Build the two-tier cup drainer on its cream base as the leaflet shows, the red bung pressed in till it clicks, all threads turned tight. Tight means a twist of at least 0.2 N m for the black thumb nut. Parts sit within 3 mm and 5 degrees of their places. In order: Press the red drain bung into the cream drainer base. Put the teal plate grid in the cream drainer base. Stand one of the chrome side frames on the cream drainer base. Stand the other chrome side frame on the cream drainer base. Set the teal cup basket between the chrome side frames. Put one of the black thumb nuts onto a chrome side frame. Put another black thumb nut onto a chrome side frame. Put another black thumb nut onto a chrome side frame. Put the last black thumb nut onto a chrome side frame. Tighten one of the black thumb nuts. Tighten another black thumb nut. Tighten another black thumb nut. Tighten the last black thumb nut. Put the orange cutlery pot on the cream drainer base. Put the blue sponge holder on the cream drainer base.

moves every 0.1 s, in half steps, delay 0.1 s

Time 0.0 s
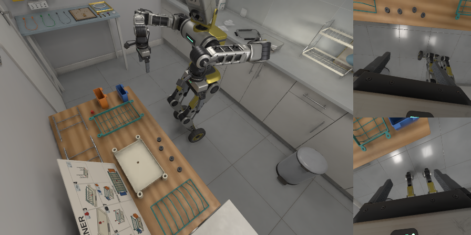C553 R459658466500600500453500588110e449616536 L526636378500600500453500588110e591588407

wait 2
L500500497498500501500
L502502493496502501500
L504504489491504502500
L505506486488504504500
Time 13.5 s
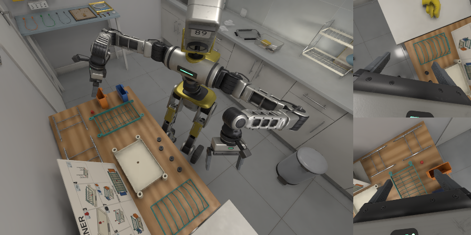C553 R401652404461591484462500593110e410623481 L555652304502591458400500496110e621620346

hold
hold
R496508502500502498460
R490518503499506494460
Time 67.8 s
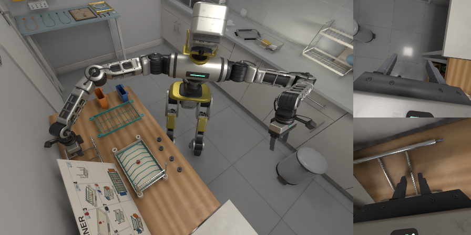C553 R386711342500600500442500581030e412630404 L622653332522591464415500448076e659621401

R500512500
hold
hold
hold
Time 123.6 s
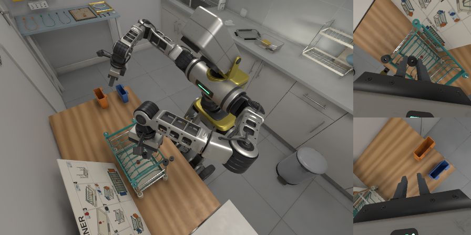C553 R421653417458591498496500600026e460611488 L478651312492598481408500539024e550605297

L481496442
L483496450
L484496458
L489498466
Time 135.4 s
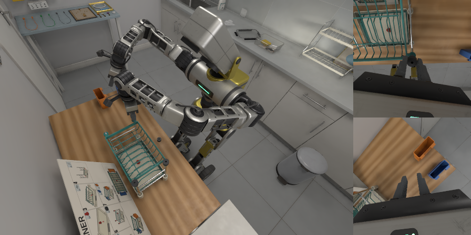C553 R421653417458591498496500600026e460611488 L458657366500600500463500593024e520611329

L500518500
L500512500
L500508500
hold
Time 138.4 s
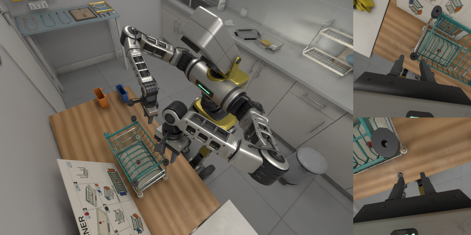C553 R475679376491600500450496587042e451601438 L502648310492597476421508561041e570604289

R545574465501488491500 L563504420492480509500e588518487
R540566469500490493500 L562508421492480509500e585524492
R533552476499492494500 L562510421492480509500
R520534484499494494500 L562510421492480509500
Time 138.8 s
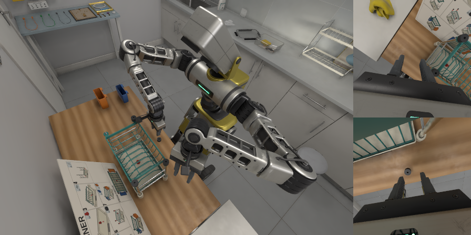C553 R486696368498600500441498581042e451612421 L518650290490594468411506545041e594611286

R510518492 L560510427492480509500
R504508498 L552510436493484507500
L540508450496488507500
L525506466497492505500
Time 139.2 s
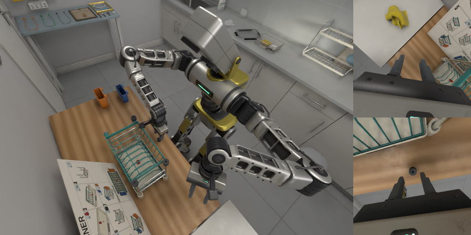C553 R488700366500600500440500580042e451614420 L529652276488592462406502534041e606617287

L514502483496494502500
hold
L501500498500500500500
hold
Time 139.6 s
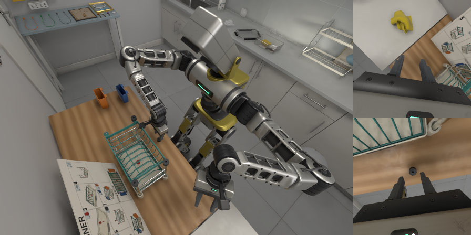C553 R488700366500600500440500580042e451614420 L533652271488591460405500530041e610619288

hold
R500506500
R500516500
R502526501
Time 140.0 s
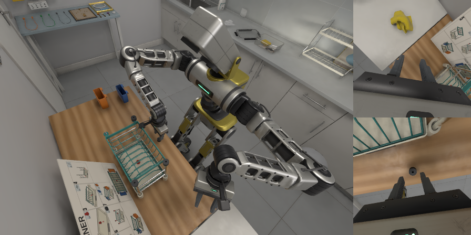C553 R488700366500600500440500580042e451614420 L533652271487591460405500530041e610619288

R501532503
R501534503
R499530502
R500526500
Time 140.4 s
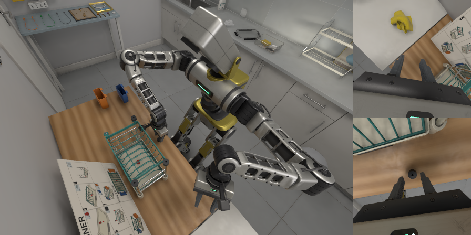C553 R488707367500600500440500580042e451618418 L533652271487591460405500530041e610619288

R501522498
R500516500
R500510500
hold
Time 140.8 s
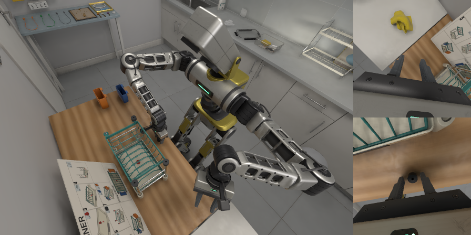C553 R488711366500600500440500580042e451621417 L533652271487591460405500530041e610619288

R500502500
hold
hold
R500500500500500500460
R500500500500500500460
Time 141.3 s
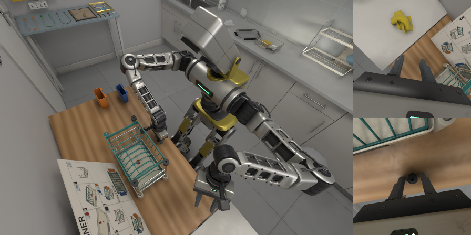C553 R488712366500600500440500580042e451621417 L533652271487591460405500530041e610619288

R500500500500500500475
hold
R500498500
R500492500
R500484500
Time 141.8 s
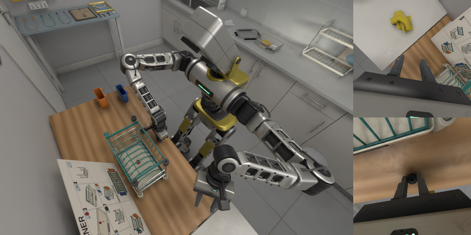C553 R488712366500600500440500580024e451621417 L533652271487591460405500530041e610619288

R500470500e501476506
R497454501e502464511
R494434498
R491420496
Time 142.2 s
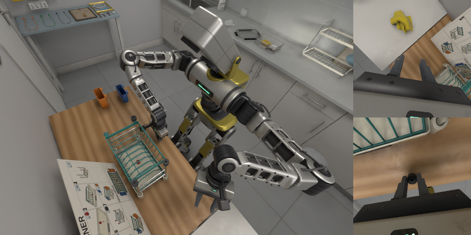C553 R488706366500600500440500580024e451616418 L533652271487591460405500530041e610619288

R486410496
R484406494
R479404491
R475406491
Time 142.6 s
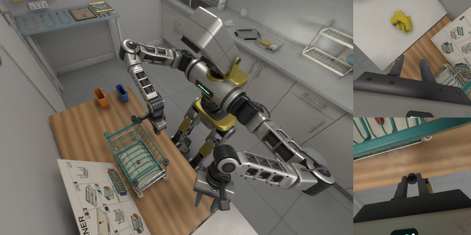C553 R485686365500600500440500580024e451607425 L533652271487591460405500530041e610619288

R469408489e510462521
R466410487e512462515
R462412484
R456418483
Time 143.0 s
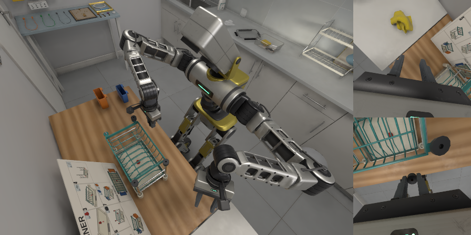C553 R479665363500600500440500580024e453599430 L533652271487591460405500530041e610619288

R448434480
R439450476
R428470471
R420488468
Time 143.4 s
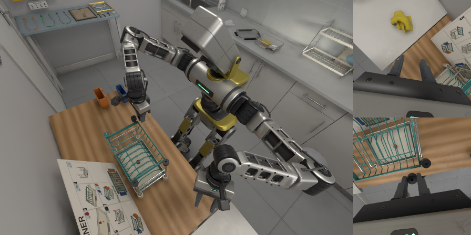C553 R467650359500600500440500580024e454596430 L533652271487591460405500530041e610619288

R417498466e504512469
R418502467e506512466
R426502470e506514466
R435504476
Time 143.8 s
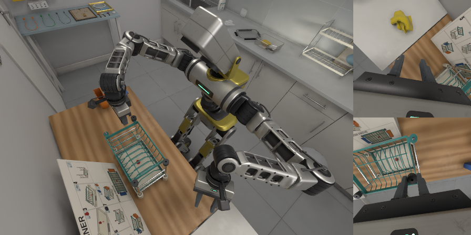C553 R450648352501600500440500580024e455599423 L533652271487591460405500530041e610619288

R444502479
R453502481
R461502483
R469502489
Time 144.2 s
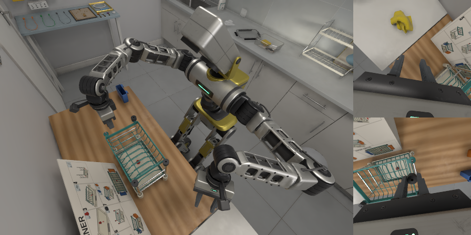C553 R437649347500600500440500580024e457602416 L533652271487591460405500530041e610619288

R477500492
R484500492
R489500495
R492500497
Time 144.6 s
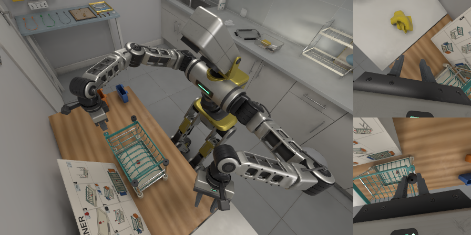C553 R431649345500600500440500580024e458604411 L533652271487591460405500530041e610619288

hold
hold
hold
R500508500
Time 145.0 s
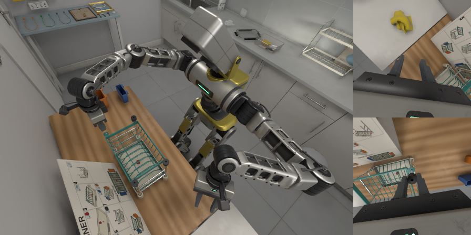C553 R430649344500600500440500580024e459605410 L533652271487591460405500530041e610619288

R503518499
R503530499
R503536499
R503534499
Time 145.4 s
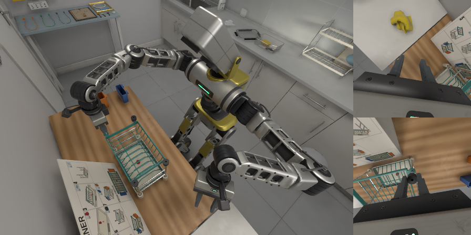C553 R431654344500600500440500580024e457606411 L533652271487591460405500530041e610619288

R500528500
R500522500
R500518500
R500514500
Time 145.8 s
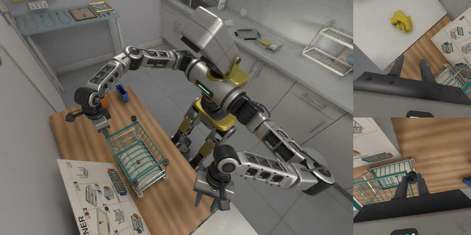C553 R431660344500600500440500580024e456609412 L533652271487591460405500530041e610619288

R500508500
hold
hold
R502502501500500500518
hold
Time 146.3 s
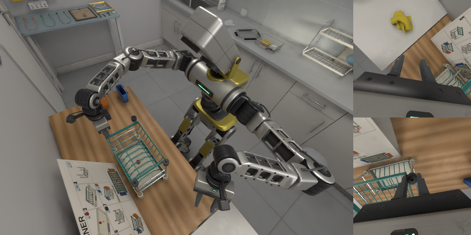C553 R431661344500600500440500580024e456610412 L533652271487591460405500530041e610619288

hold
R498500499
R498496499 L497500501502496501500
R500486500 L493500503502488504500
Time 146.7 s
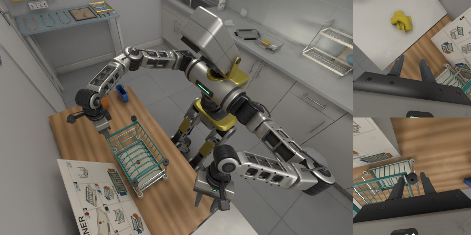C553 R431661344500600500440500580042e456610412 L533652271488591460404500529041e610619288

R500474500500498500500 L488500504505474511500
R500462500 L481498507509460516500
R501460498500496500500 L473498508513446521500
R500464500500492500500 L466498511514434526500e463482494
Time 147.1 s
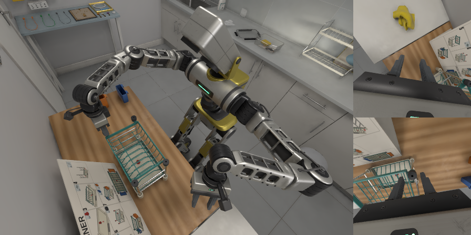C553 R431655344500600500439500579042e457608411 L530652272489592462401490506041e607618287

R500478500500486500500 L463498512516426527500e463482494
R500494500500482500500 L463498512516424527500e460486495
R500506500500482500500 L463498512517422526500e459486497
R500514500500484500500 L461498512515420524500
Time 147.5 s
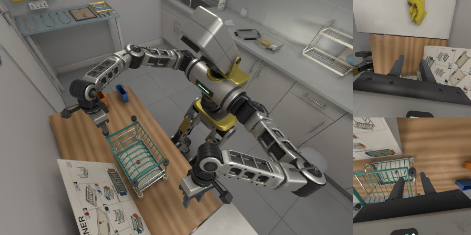C553 R431651344500600500431500572042e458606411 L522652275490594467417474451041e599615286

R500514500500488500500 L461498512515420524500
R500510500500494500500 L461498512513420523500
R500504500500498500500 L463498512513420523500
L463498512513420521500
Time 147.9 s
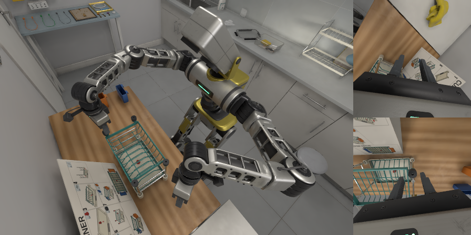C553 R431654344500600500425500567042e457607411 L513651277492596472466471410041e589612285

L463498512514420519500e459488504
L463498512512422518500e462486506
L463496512511422517500
L463498512512422515500
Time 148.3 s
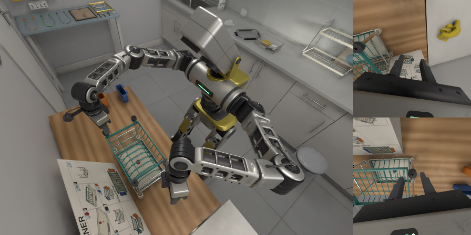C553 R431654344500600500425500567042e457607411 L505651280494597478527480406041e581610286

R500500500 L463498512512422515500
L463498512512420515500
L463498512511420512500
L463498512511420509500
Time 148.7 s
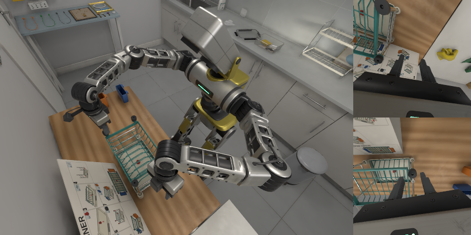C553 R431654344500600500425500567042e457607411 L497650282495598483577493437041e572609288

L463498512511418509500e460488514
L462498513509416511500
L461496512509416508500
L461498512510416507500
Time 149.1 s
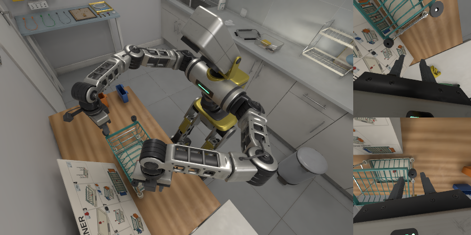C553 R431654344500600500425500567042e457607411 L488650286497599490600503503041e560607292

L462500511508416506500
L463500512509418504500
L463500512508418503500
L463504512506420502500
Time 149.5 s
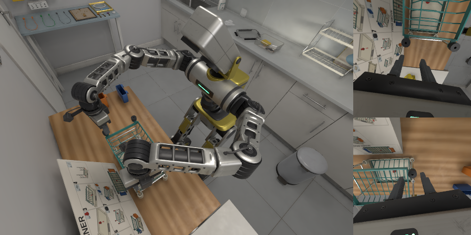C553 R431654344500600500425500567042e457607411 L480649288499600495583504555041e553607295

L466508511506426502500
L472514510506438502500
L478516507504454501500
L488516504503470499500
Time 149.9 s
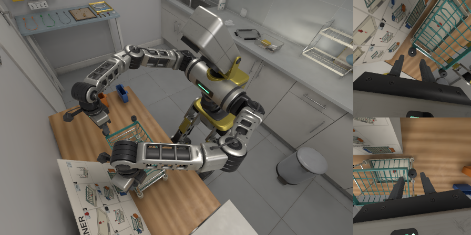C553 R431654344500600500425500567042e457607411 L473652290500600499545501589041e545608300

L493512503500484500500
L497506501500494500500
hold
hold
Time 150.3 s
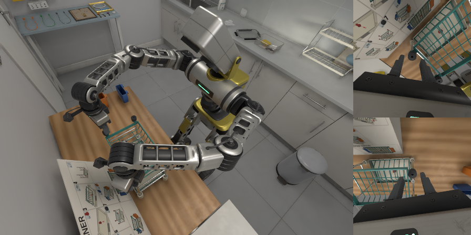C553 R431654344500600500425500567042e457607411 L472654291500600500534500594041e543609301

hold
R500506500501498498496 L500504500500500500496
R500512500 L499510502
R500518500500500500500 L497520501
R499524502 L497524501
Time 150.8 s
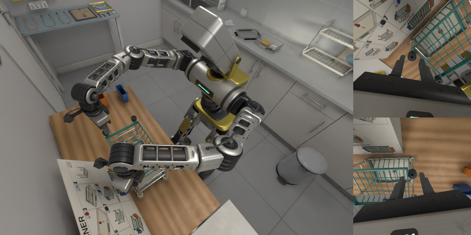C553 R431655344501600500425500566038e457608411 L472655291500600500535500594037e543610301

R499526502 L500524500
R500522500 L500522500
R501514498 L500516500
R501508498 L500508500
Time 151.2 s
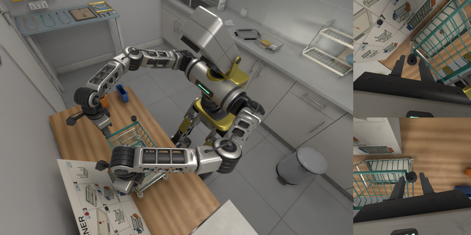C553 R431660344500600500425500566038e456610412 L472660291500600500535500594037e543612300

R500504500 L500504500
hold
hold
hold
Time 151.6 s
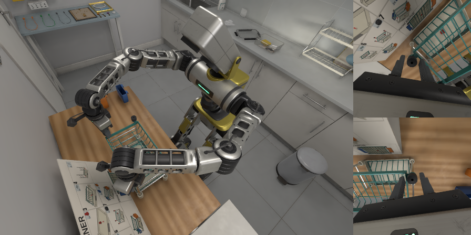C553 R431661344500600500425500566038e455610412 L472661291500600500535500594037e543613299

R500500500500500500462 L500500500500500500462
hold
hold
hold
R500500500500526500500 L500500500500526500500
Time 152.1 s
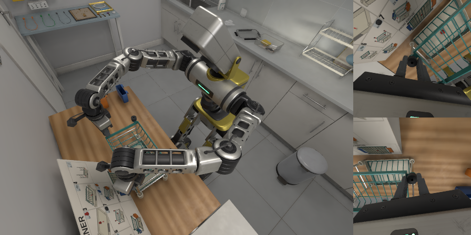C553 R431661344500600500425500566025e455610412 L472661291500600500535500594024e543613299

R500500500500570500500e504490498 L500500500500570500500
R500500500500600500500 L500500500500600500500
R500500500502608501500 L500500500500608500500
R500500500502610501500 L500500500502610501500
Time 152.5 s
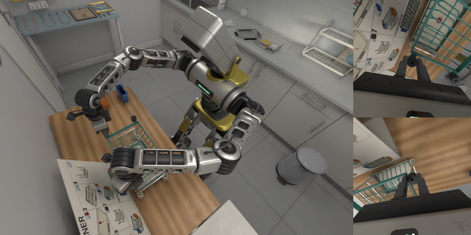C553 R431661344500600500462500592025e456609412 L472661291500600500572500569024e543613299

R500500500500610500500 L500500500502610501500
R500500500500610500500 L500500500500610500500
R499500502500610500500e505488496 L500500500500610500500
R500500500500610500500 L500500500500610500500
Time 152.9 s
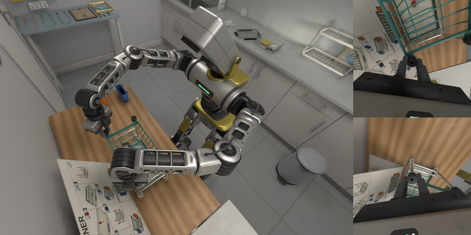C553 R431661344500600500552500586025e457607411 L472661291500600500599500483024e543615299

R500500500500610500500 L500500500500610500500
R500500500500610500500 L500500500500610500500
R500500500501610498500 L500500500500610500500
R502500501501610498500 L500500500500612500500
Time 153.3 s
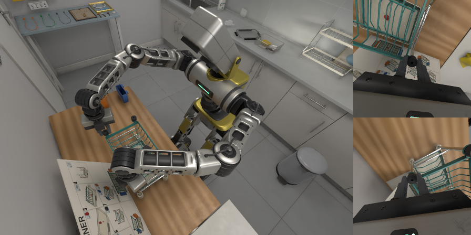C553 R431661344500600500596500529025e457605411 L472661291500600500562500422024e543616299

R502500501502610501500e508486496 L500500500500612500500
R502500501500610500500 L500500500500610500500
R502502501500612500500 L500500500500610500500
R500502500501612498500 L500500500500610500500
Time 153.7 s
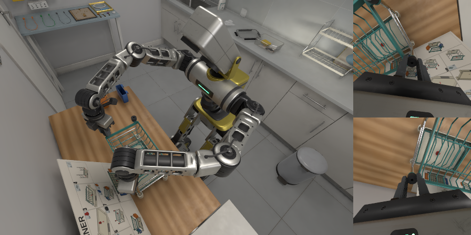C553 R431661344500600500586500449025e459603411 L472661291500600500483500402024e543617298

R500502500501610498500 L500500500500610500500
R502502501500610500500 L500500500500610500500
R502502501500610500500e500500500 L500500500500610500500
R502502501500610500500e496508499 L500500500500610500500e498496499
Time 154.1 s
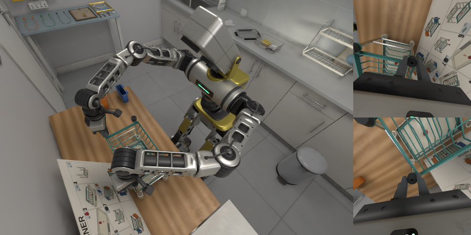C553 R431661344500600500518500402025e460602410 L472661291499600500415500447024e543617298

R500502500500610500500 L500500500500610500500
R500502500500610500500e498502499 L499500502500612500500
R500502500500610500500 L502500501500612500500
R500502500500610500500 L502500501500610500500
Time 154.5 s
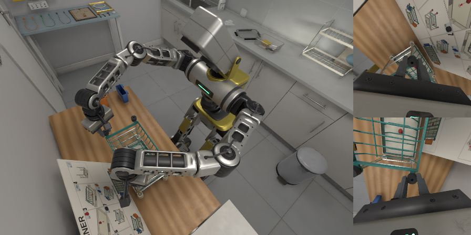C553 R431661344500600500440500420025e460602410 L472661291500600500404499527024e543617298

R500502500500610500500 L500500500500610500500
R500502500500586500500 L500502500500586500500
R500502500500542500500 L500500500500540500500
L500500500500510500500
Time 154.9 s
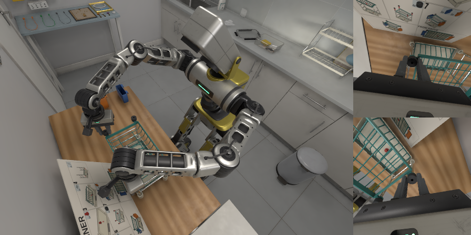C553 R431661344500600500401500484025e461601410 L472661291500600500450500586024e543618298

hold
hold
R500502500500498500510 L500500500500500500511
hold
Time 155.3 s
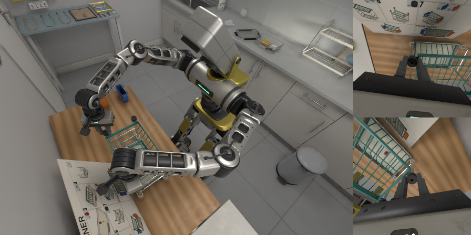C553 R431661344500600500401500489025e461601410 L472661291500600500454500589024e543618298

R500500500
R500498500500500500500
R500498500500476500500 L500500500500474500500
R500498500500430500500 L500500500500430500500
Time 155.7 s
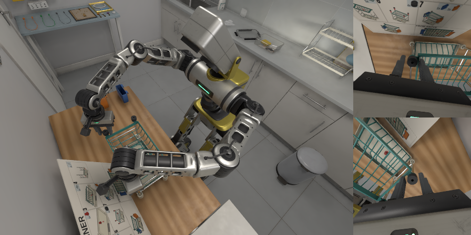C553 R431662344500600500401500489035e461601410 L472661291500600500454500589035e543618298

R499500502500400500500 L500500500500400500500
R500500500500392500500 L500500500500392500500
R500500500501390498500 L500500500500390500500
R500500500501390498500 L500500500500390500500
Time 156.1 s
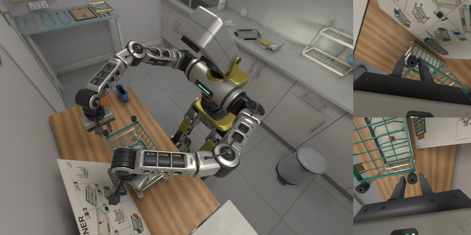C553 R431661344500600500428500431035e459603410 L472661291500600500409500542035e543618298

R500502500500390500500 L500500500500390500500
R500500500498390499500 L500500500500390500500
R500500500498390499500 L500500500500390500500
R500500500500390500500 L500500500500390500500
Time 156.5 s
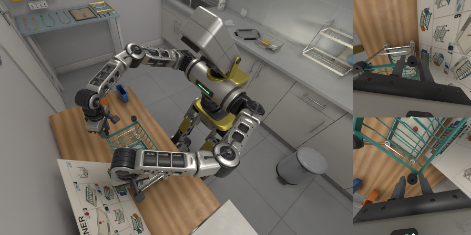C553 R431661344501600501503501400035e458605411 L472661291500600500408500461035e543617298

R500500500500390500500 L500500500500390500500e499490502
R498500499500390500500 L500498500500390500500
R500500500500390500500 L500498500500390500500
R500500500500390500500e499502502 L500500500500390500500
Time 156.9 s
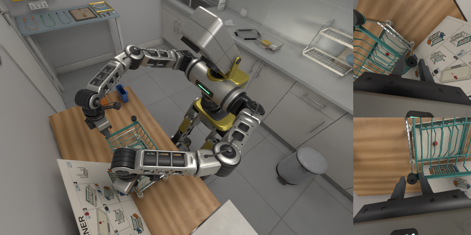C553 R431661344500600501577500436035e457608411 L472661291500600500468500405035e543616299

R500500500498390499500 L500500500500388500500
R500498500498390499500 L500500500500390500500
R500500500500390500500 L500500500500390500500
R500500500500388500500 L500500500500390500500
